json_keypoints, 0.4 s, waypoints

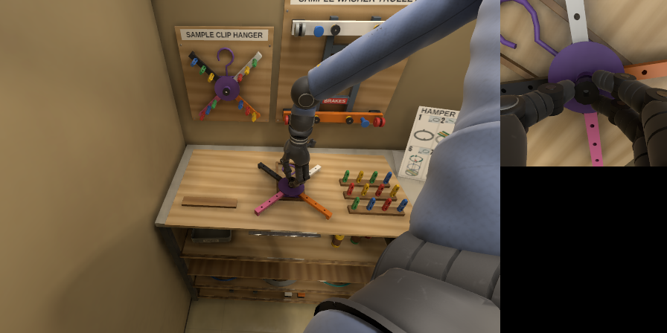R 597 -543 899, 1 0 -100, -100 5 -1, 16, tips 0 -20 176, 15 18 177, -15 20 177. Base. Head -32 41. Camera 139 -66 1545, 63 -39 -67, -53 -85 -1
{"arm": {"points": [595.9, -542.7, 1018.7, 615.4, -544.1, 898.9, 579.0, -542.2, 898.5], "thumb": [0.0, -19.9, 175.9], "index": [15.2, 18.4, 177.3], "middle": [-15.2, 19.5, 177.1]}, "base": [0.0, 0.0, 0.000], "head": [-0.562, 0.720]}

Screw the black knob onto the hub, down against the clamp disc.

{"arm": {"points": [594.6, -544.0, 1017.0, 602.4, -552.2, 897.0, 588.5, -535.7, 896.9], "thumb": [0.0, -7.6, 171.0], "index": [15.2, 8.0, 173.7], "middle": [-15.2, 10.8, 174.1]}, "base": [-0.1, 0.0, 0.000]}
